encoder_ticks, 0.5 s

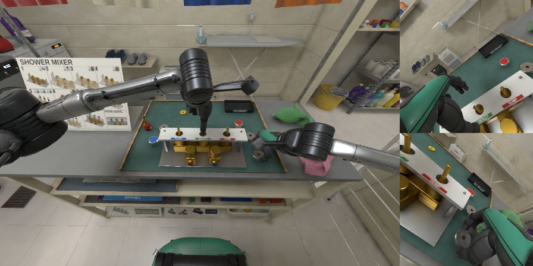R joints 67 77 -75 138 -139 67 -113, 427 -212 43, 0 0 -100, 100 4 0, 32, tips 15 21 124, 24 69 125, 6 68 125, -10 43 56, -22 42 51. L joints 90 27 -76 115 50 -98 81, 474 -6 156, 0 0 -100, -100 0 0, 72, tips 15 -3 124, 24 -90 125, 6 -90 125, -10 -40 66, -22 -39 59. Torso joints 221. Base. Head 1 39. Camera 151 1 450, 68 1 -74, 1 -100 0
2815,2924,1199,3614,461,2815,759,32,15,21,124,24,69,125,6,68,125,-10,43,56,-22,42,51,3076,2357,1178,3360,2620,937,2964,72,15,-3,124,24,-90,125,6,-90,125,-10,-40,66,-22,-39,59,221,0,0,2048,2055,2488

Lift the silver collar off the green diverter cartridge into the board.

2797,2917,1188,3603,433,2801,776,19,15,23,124,24,68,125,6,68,124,-10,43,55,-22,42,51,3039,2364,1147,3366,2573,965,2978,71,15,-5,124,24,-88,125,6,-89,125,-10,-40,66,-21,-39,59,221,0,0,2048,2055,2488
